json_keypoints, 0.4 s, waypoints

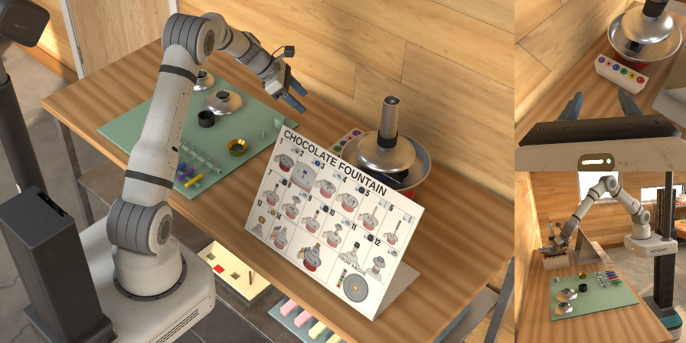R 711 136 184, 43 -52 -74, -77 -64 0, 66. Base. Camera -453 -906 1384, 50 53 -68, 71 -71 -3
{"arm": {"points": [660.0, 198.1, 272.9, 744.6, 163.7, 184.0, 678.3, 108.9, 183.7]}, "base": [0.0, 0.0, 0.000]}

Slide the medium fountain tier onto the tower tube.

{"arm": {"points": [641.0, 330.4, 238.0, 731.2, 317.0, 149.0, 679.8, 248.0, 148.8]}}
